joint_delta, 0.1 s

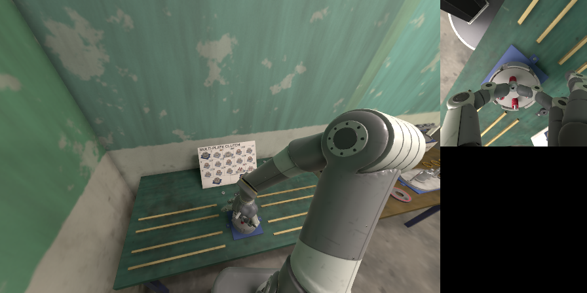R joints 34 26 46 140 -50 32 -11, 397 53 97, 0 0 -100, 64 77 0, 12, tips 0 -20 158, 30 107 169, 0 16 160, -30 111 168. Torso joints 804. Base. Camera 26 160 865, 78 2 -63, 3 -100 0

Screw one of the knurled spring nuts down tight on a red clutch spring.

R446481439500561477716488t500508496i500497502m500488494r500498502 B500500500
